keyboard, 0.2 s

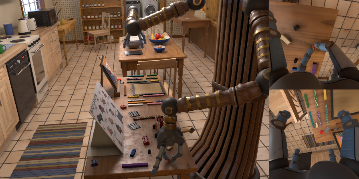R -18 523 2236, 0 100 0, -83 0 -56, 195, tips 0 -110 179, 109 0 179, 0 109 179, -109 0 179. L 137 813 1031, 0 100 0, 81 0 -59, 11, tips 0 15 179, 144 0 159, 0 -15 179, -143 0 161. Base. Camera 1598, -2 39 92, 100 4 0

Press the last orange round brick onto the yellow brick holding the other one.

L> r1 x11 index -3 0 2 middle 0 1 0 ring 6 0 5
